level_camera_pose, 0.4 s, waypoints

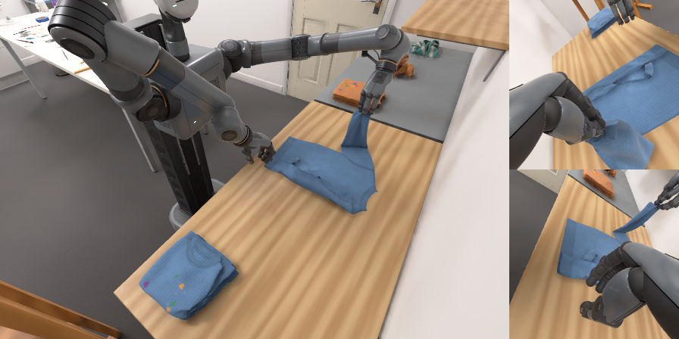R -9 601 615, -1 100 -1, 83 1 56, 23, tips 17 27 123, 25 66 124, 6 67 124, -14 67 121. L 380 519 774, 0 100 1, 55 -1 84, 0, tips 15 -41 124, 23 -46 123, 6 -53 126, -13 -48 121. Camera 733, -2 73 68, 100 3 0
R498650404499600499583501556023t500500500i500500500m500500500r500500500 L595630444500600501555499584000t500500500i500500500m500500500r500500500

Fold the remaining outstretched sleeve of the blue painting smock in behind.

R498650404499600500583501556023t500499500 L585635438500600501570499571000t508460478i498520489m500515492
